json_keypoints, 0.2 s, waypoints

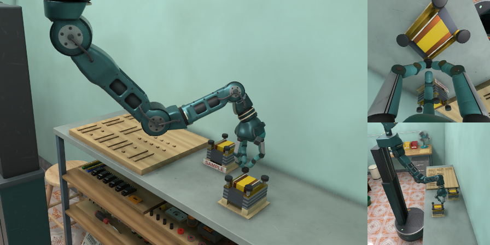R 536 -283 123, -1 1 -100, -42 91 1, 15, tips 0 -16 152, 14 8 152, -14 8 152. Base. Camera -315 -943 665, 61 71 -36, 77 -64 5
{"arm": {"points": [537.6, -283.6, 243.4, 543.7, -298.6, 123.3, 528.9, -266.9, 123.6], "thumb": [0.0, -15.9, 152.4], "index": [13.6, 7.9, 152.5], "middle": [-13.7, 7.9, 152.0]}, "base": [0.0, 0.0, 0.000]}

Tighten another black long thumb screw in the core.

{"arm": {"points": [536.1, -283.8, 228.9, 547.1, -297.1, 108.9, 524.7, -270.9, 108.9], "thumb": [0.0, -15.8, 152.6], "index": [13.4, 7.8, 152.8], "middle": [-13.2, 8.2, 151.9]}}
